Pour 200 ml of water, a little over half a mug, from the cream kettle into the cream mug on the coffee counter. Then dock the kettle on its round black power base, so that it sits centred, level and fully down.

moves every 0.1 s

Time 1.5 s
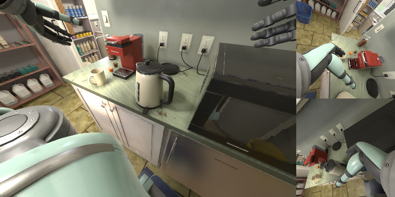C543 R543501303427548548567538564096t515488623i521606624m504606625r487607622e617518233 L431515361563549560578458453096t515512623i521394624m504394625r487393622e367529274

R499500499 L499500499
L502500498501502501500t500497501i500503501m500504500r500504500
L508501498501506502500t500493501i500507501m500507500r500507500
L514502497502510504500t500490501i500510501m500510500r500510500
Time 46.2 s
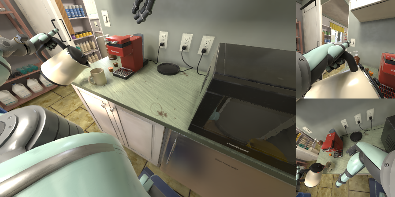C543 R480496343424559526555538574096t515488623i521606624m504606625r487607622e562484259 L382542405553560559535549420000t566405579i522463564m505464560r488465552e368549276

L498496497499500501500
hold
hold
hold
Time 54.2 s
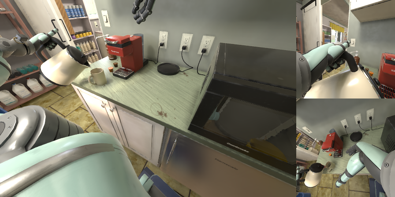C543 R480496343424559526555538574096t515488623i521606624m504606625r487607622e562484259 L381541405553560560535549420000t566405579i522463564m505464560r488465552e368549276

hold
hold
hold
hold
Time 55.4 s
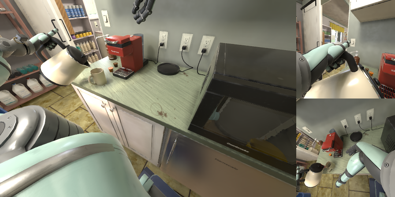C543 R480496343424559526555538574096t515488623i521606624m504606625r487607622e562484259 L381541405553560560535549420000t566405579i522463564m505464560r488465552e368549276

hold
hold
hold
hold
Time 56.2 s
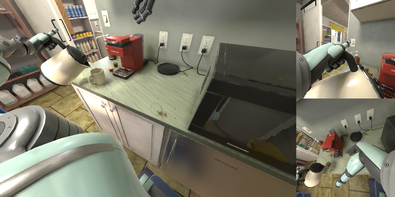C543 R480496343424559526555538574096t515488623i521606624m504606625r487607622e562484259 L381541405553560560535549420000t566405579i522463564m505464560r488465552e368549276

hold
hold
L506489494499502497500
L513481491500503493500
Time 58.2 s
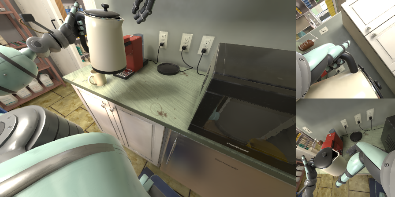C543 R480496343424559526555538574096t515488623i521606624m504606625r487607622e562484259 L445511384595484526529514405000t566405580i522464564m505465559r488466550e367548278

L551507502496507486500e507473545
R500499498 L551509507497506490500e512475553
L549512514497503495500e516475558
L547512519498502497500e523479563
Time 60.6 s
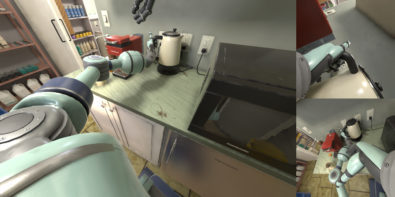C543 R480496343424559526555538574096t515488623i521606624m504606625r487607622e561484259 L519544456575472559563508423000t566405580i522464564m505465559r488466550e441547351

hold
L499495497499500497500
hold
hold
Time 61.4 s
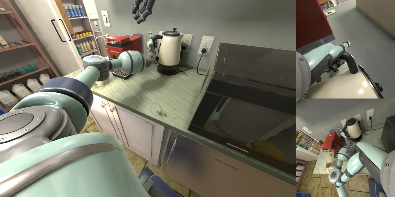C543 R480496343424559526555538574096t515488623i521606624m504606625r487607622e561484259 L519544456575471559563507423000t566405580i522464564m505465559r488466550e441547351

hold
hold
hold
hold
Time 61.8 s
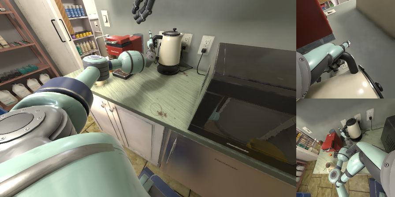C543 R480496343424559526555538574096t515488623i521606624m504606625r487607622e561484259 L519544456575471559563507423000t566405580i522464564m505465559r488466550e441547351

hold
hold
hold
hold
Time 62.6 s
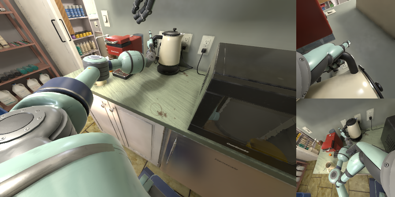C543 R480496343424559526555538574096t515488623i521606624m504606625r487607622e561484259 L519544456575471559564507423000t566405580i522464564m505465559r488466550e441547351

hold
hold
hold
hold
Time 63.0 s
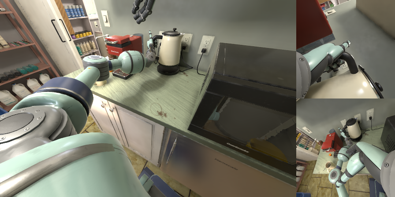C543 R480496343424559526555538574096t515488623i521606624m504606625r487607622e561484259 L519544456575471559564507423000t566405580i522464564m505465559r488466550e441547351

hold
hold
hold
hold
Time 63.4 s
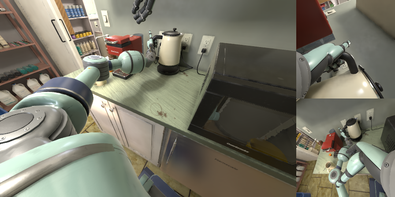C543 R480496343424559526555538574096t515488623i521606624m504606625r487607622e561484259 L519544456575471559563507423000t566405580i522464564m505465559r488466550e441547351

hold
hold
hold
hold
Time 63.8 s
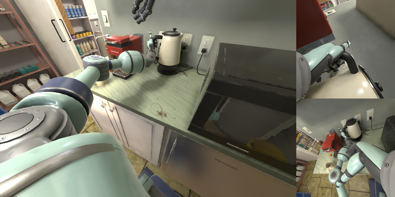C543 R480496343424559526555538574096t515488623i521606624m504606625r487607622e561484259 L519544456575471559563507423000t566405580i522464564m505465559r488466550e441547351

hold
L500501499
L502507502499500500500
L503513503499500501500
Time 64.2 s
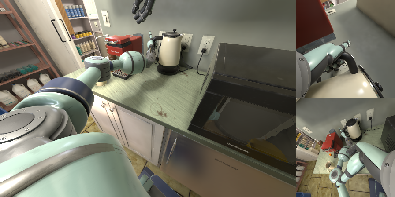C543 R480496343424559526555538574096t515488623i521606624m504606625r487607622e561484259 L519546457575472559563508423000t566405580i522464564m505465559r488466550e442548351

L502514503499500500500
L500514500
L499512498499500499500
L498508496
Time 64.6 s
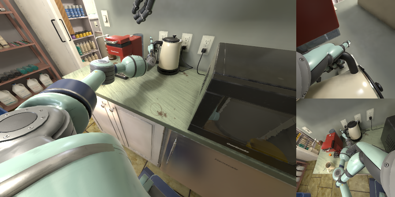C543 R480496343424559526555538574096t515488623i521606624m504606625r487607622e561484259 L520554459576474559563509423000t566405580i522464564m505465559r488466550e446551350

L499505495
L500500496
hold
hold
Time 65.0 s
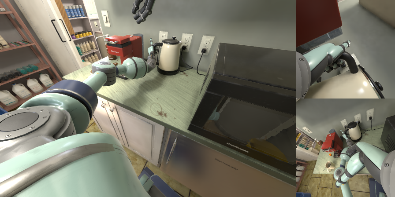C543 R480496343424559526555538574096t515488623i521606624m504606625r487607622e561484259 L520556459576473559563509423000t566405580i522464564m505465559r488466550e447553351

L498497496
L498497496
hold
hold
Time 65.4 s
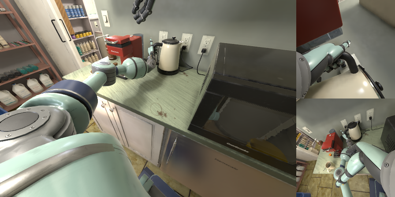C543 R480496343424559526555538574096t515488623i521606624m504606625r487607622e561484259 L520557459576473559563508423000t566405580i522464564m505465559r488466550e447553350

hold
hold
hold
hold
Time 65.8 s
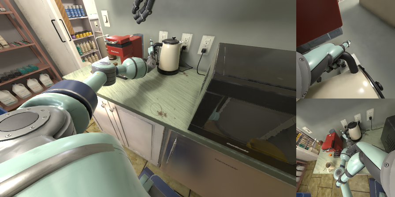C543 R480496343424559526555538574096t515488623i521606624m504606625r487607622e561484259 L520557459576473559563508423000t566405580i522464564m505465559r488466550e447553350

hold
hold
hold
hold
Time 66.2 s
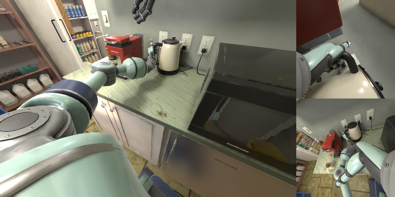C543 R480496343424559526555538574096t515488623i521606624m504606625r487607622e561484259 L520557459576473559563508423000t566405580i522464564m505465559r488466550e447553350

hold
hold
hold
hold
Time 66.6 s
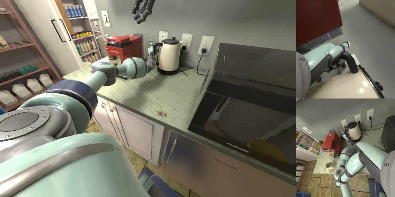C543 R480496343424559526555538574096t515488623i521606624m504606625r487607622e561484259 L520557459576473559563508423000t566405580i522464564m505465559r488466550e447553350

hold
hold
hold
hold
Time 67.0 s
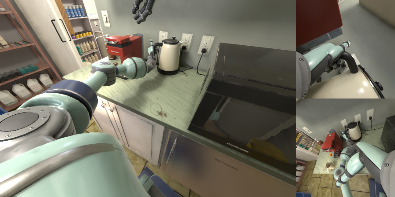C543 R480496343424559526555538574096t515488623i521606624m504606625r487607622e561484259 L520557459576473559563508423000t566405580i522464564m505465559r488466550e447553350

hold
hold
hold
hold
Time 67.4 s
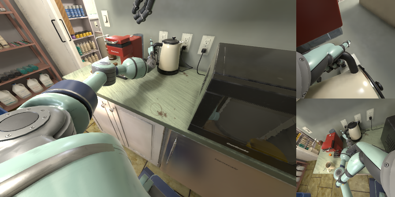C543 R480496343424559526555538574096t515488623i521606624m504606625r487607622e561484259 L520557459576473559563508423000t566405580i522464564m505465559r488466550e447553350

hold
hold
hold
hold
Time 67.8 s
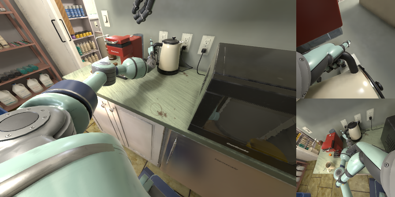C543 R480496343424559526555538574096t515488623i521606624m504606625r487607622e561484259 L520557459576473559563508423000t566405580i522464564m505465559r488466550e447553350

hold
hold
hold
hold
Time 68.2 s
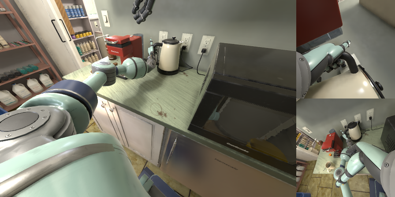C543 R480496343424559526555538574096t515488623i521606624m504606625r487607622e561484259 L520557459576473559563508423000t566405580i522464564m505465559r488466550e447553350

hold
hold
hold
hold
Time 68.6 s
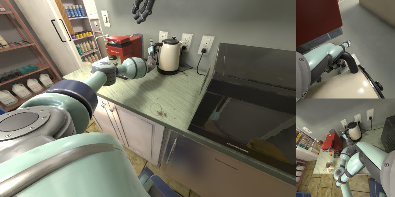C543 R480496343424559526555538574096t515488623i521606624m504606625r487607622e561484259 L520557459576473559563508423000t566405580i522464564m505465559r488466550e447553350

hold
hold
hold
hold
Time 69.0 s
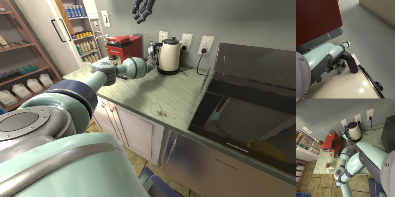C543 R480496343424559526555538574096t515488623i521606624m504606625r487607622e561484259 L520557459576473559563508423000t566405580i522464564m505465559r488466550e447553351

hold
hold
hold
hold
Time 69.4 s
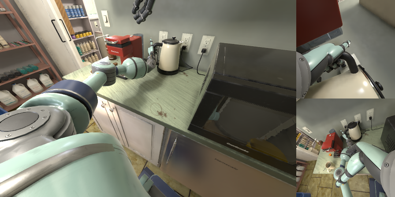C543 R480496343424559526555538574096t515488623i521606624m504606625r487607622e561484259 L520557459576473559563508423000t566405580i522464564m505465559r488466550e447553350

hold
hold
hold
hold
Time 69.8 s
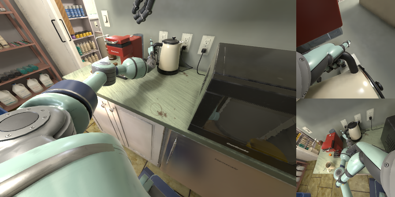C543 R480496343424559526555538574096t515488623i521606624m504606625r487607622e561484259 L520557459576473559563508423000t566405580i522464564m505465559r488466550e447553350

hold
hold
hold
hold
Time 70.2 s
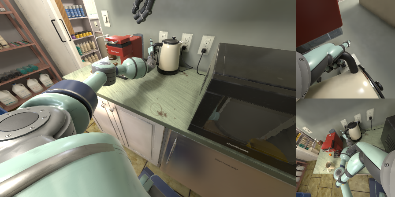C543 R480496343424559526555538574096t515488623i521606624m504606625r487607622e561484259 L520557459576473559563508423000t566405580i522464564m505465559r488466550e447553350

hold
hold
hold
hold
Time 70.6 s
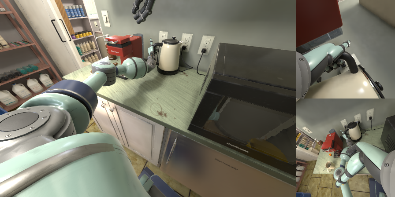C543 R480496343424559526555538574096t515488623i521606624m504606625r487607622e561484259 L520557459576473559563508423000t566405580i522464564m505465559r488466550e447553350

hold
hold
hold
hold
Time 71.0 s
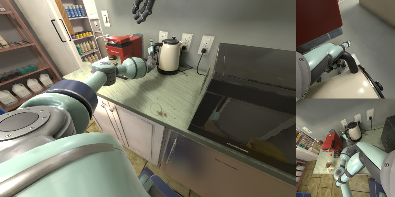C543 R480496343424559526555538574096t515488623i521606624m504606625r487607622e561484259 L520557459576473559563508423000t566405580i522464564m505465559r488466550e447553350

hold
hold
hold
hold
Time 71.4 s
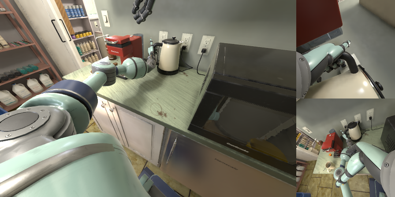C543 R480496343424559526555538574096t515488623i521606624m504606625r487607622e561484259 L520557459576473559563508423000t566405580i522464564m505465559r488466550e447553350

hold
hold
hold
hold
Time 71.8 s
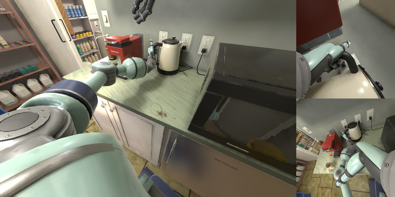C543 R480496343424559526555538574096t515488623i521606624m504606625r487607622e561484259 L520557459576473559563508423000t566405580i522464564m505465559r488466550e447553350

hold
hold
L498497496499500499500i500498495m500496494
L498499495500500501500i500497506m500497507r500499509
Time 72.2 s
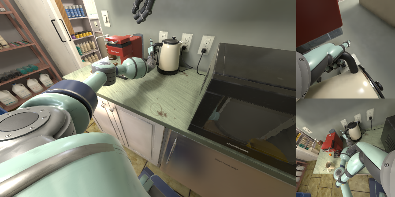C543 R480496343424559526555538574096t515488623i521606624m504606625r487607622e561484259 L520557459576473559563508423000t566405580i522464564m505465558r488466550e447553350

L497499495499501502500i500484527m500486532r500492533
L497499496498501501500i501460539m500459549r499468550
L497498497498500500500i502460530m499457540r499460542
L498500497498500500500i502465513m500469518
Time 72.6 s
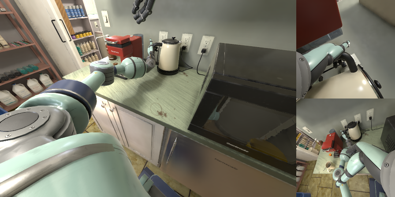C543 R480496343424559526555538574096t515488623i521606624m504606625r487607622e562484260 L520557459577475559563508422000t565404580i523431602m505432607r488440600e445552351

L498500497498500500500i500486503m500486504r499485506
L498500496498500500500i500497501m500493501r499492502
L498499496
L497499496499500500500e514499501
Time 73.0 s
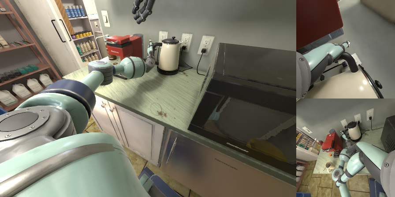C543 R480496343424559526555538574096t515488623i521606624m504606625r487607622e561484259 L519557458577477560563506422000t565404580i523418605m505418611r487424606e444552351

L498499497498501501500
L498498497
L497499497498499500500
L497500497498498500500
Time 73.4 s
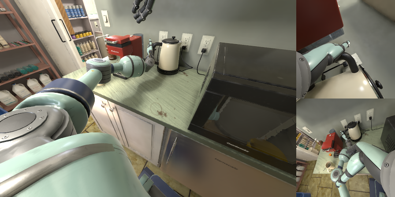C543 R480496343424559526555538574096t515488623i521606624m504606625r487607622e561484259 L518557458577479560562504422000t565404580i523419605m505416611r486422606e442550351

L497499497499497500500
L497499497499497500500
L498499497498498500500
L497499498498498500500
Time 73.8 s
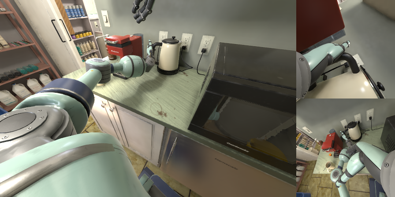C543 R480496343424559526555538574096t515488623i521606624m504606625r487607622e561484259 L518558458575481564565503424000t565404580i523419605m505416611r486422606e442549351

L497499498499497500500
L498500497499497501500
L498500497498498501500
L497499497498498500500
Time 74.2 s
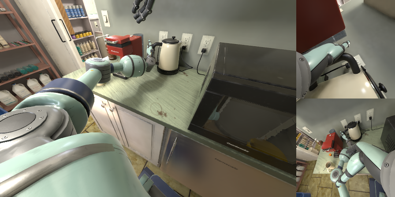C543 R480496343424559526555538574096t515488623i521606624m504606625r487607622e561484259 L517558458572483567568501427000t565404580i523419605m505416611r486422606e442549351

L497499498499497500500
L497499497499497500500
L494500495499495500500
L489501491500492500500
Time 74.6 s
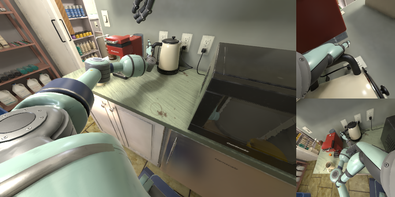C543 R480496343424559526555538574096t515488623i521606624m504606625r487607622e561484259 L516558458570484570571500429000t565404580i523419605m505416611r486422606e441549351

L484503484500489500500e505514498
L479504478500487500500e500521496
L476504471500488500500e492522494
L477502465501491500500e489516495
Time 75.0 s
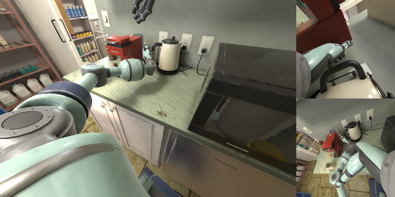C543 R480496343424559526555538574096t515488623i521606624m504606625r487607622e561484259 L507560450556485582582500443000t565404580i523419605m505416611r486422606e435555349

L480501462501494500500
L483499462501496499500
L486498467
L489499474500499500500
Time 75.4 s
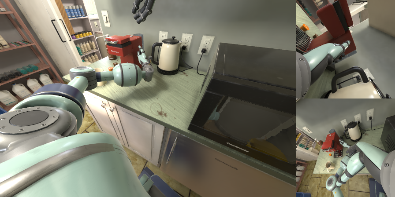C543 R480496343424559526555538574096t515488623i521606624m504606625r487607622e561484260 L500561435550484585586500449000t565404580i523419605m505416611r486422606e425556346

L494499485
L498499494
hold
hold
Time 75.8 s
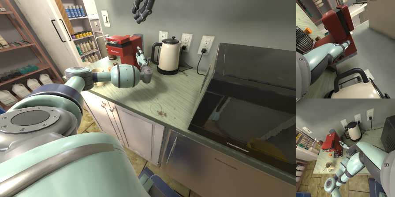C543 R480496343424559526555538574096t515488623i521606624m504606625r487607622e561484259 L498561431550485585586500450000t565404580i523419605m505416611r486422606e422556345

hold
hold
L499500499
L499500500
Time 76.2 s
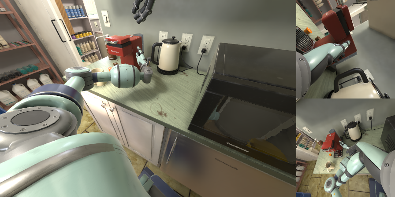C543 R480496343424559526555538574096t515488623i521606624m504606625r487607622e561484260 L498561431550485585586500450000t565404580i523419605m505416611r486422606e422556345

hold
hold
hold
hold
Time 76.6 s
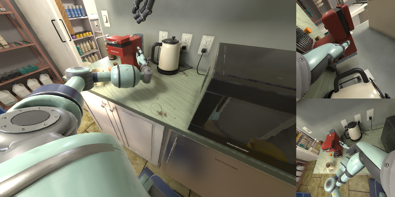C543 R480496343424559526555538574096t515488623i521606624m504606625r487607622e561484259 L498561432550485585586500450000t565404580i523419605m505416611r486422606e422556345

hold
hold
hold
hold
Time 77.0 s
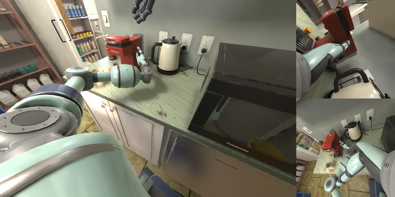C543 R480496343424559526555538574096t515488623i521606624m504606625r487607622e561484259 L498561432550485585586500450000t565404580i523419605m505416611r486422606e422556345

hold
hold
hold
hold
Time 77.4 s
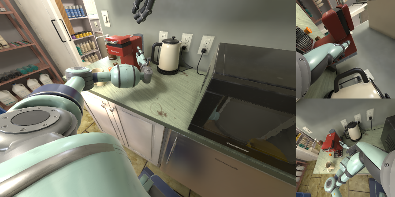C543 R480496343424559526555538574096t515488623i521606624m504606625r487607622e561484260 L498561432550485585586500450000t565404580i523419605m505416611r486422606e422556345

hold
hold
hold
hold
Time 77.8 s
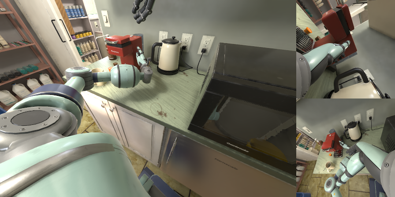C543 R480496343424559526555538574096t515488623i521606624m504606625r487607622e561484260 L498561432550485585586500450000t565404580i523419605m505416611r486422606e422556345

hold
hold
hold
hold
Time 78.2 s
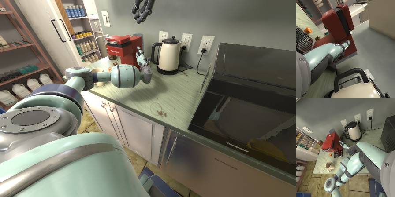C543 R480496343424559526555538574096t515488623i521606624m504606625r487607622e561484260 L498561432550485585586500450000t565404580i523419605m505416611r486422606e422556345

hold
hold
hold
hold
